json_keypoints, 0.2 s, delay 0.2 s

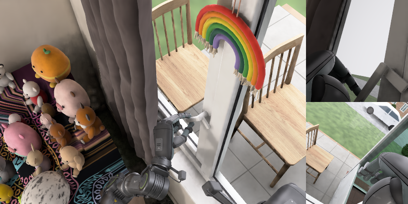R 592 55 1618, 0 0 -100, 100 0 0, 114, tips 18 -13 147, 25 124 148, 5 125 149, -15 125 145, -33 123 122. L 704 441 1302, 93 16 -34, -9 -79 -61, 3, tips 17 -40 148, 19 -68 149, 8 -52 78, -11 -48 69, -25 -48 62. Camera 361 46 2291, 25 46 -86, 83 -56 -6
{"right": {"points": [592.5, 55.3, 1737.8, 525.1, 55.0, 1617.9, 659.3, 55.0, 1617.6], "thumb": [17.7, -12.7, 147.0], "index": [25.1, 124.1, 148.4], "middle": [4.7, 124.6, 149.1], "ring": [-14.9, 125.1, 144.7], "little": [-33.4, 123.0, 122.4]}, "left": {"points": [592.2, 422.4, 1342.0, 702.6, 432.4, 1294.7, 704.6, 450.4, 1308.8], "thumb": [16.7, -39.6, 147.7], "index": [18.9, -68.4, 148.7], "middle": [8.0, -52.2, 77.6], "ring": [-11.4, -48.4, 69.0], "little": [-25.4, -48.3, 62.0]}}

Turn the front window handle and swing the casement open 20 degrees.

{"right": {"points": [592.2, 55.2, 1737.7, 524.6, 54.8, 1617.9, 658.8, 54.8, 1617.4]}, "left": {"points": [597.0, 421.0, 1356.2, 702.7, 459.4, 1313.3, 703.6, 470.4, 1329.9], "thumb": [19.4, -59.7, 140.7], "index": [21.7, -51.2, 142.0], "middle": [8.0, -53.3, 75.0], "ring": [-12.4, -49.5, 66.6], "little": [-25.3, -49.2, 60.8]}}
